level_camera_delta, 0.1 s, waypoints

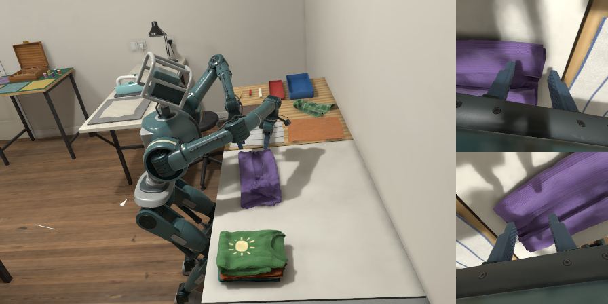R 63 868 1482, -23 97 -5, -22 -11 -97, 48. L -57 883 1529, 9 99 -8, 19 6 98, 50. Base. Camera 950, -7 51 86, 99 14 0

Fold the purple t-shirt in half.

R504511525501485502504 L500504500497488500501 B500500500
